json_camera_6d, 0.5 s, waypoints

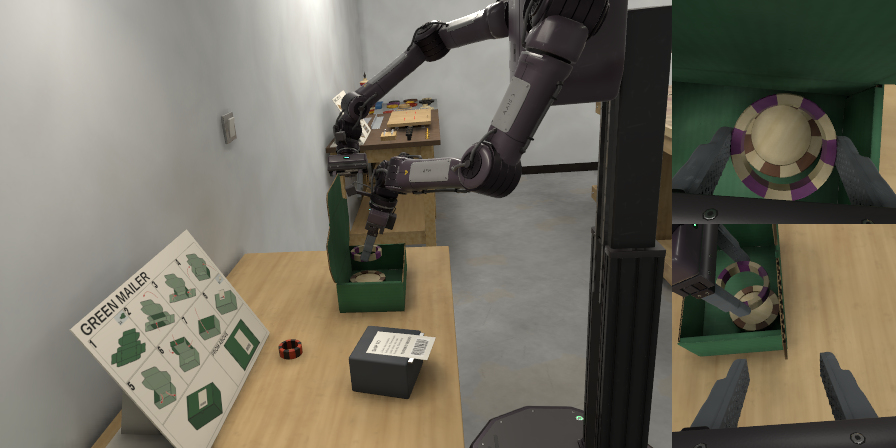R 33 -80 1558, -1 94 -34, -98 5 17, 55. L 81 67 1436, -27 89 36, 14 -33 93, 78. Base. Camera 639, -11 -94 -33
{"right": {"position": [0.033, -0.080, 1.558], "rotation": [-0.177, -0.339, -0.924, -0.984, 0.053, 0.170], "gripper": 0.055}, "left": {"position": [0.081, 0.067, 1.436], "rotation": [-0.952, -0.303, 0.039, 0.144, -0.334, 0.931], "gripper": 0.078}, "base": [0.000, 0.000, 0.000]}

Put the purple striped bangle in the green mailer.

{"right": {"position": [0.034, -0.080, 1.556], "rotation": [-0.177, -0.338, -0.924, -0.984, 0.053, 0.169], "gripper": 0.055}, "left": {"position": [0.087, 0.125, 1.455], "rotation": [-0.951, -0.305, 0.038, 0.146, -0.340, 0.929], "gripper": 0.088}, "base": [0.000, 0.000, 0.001]}
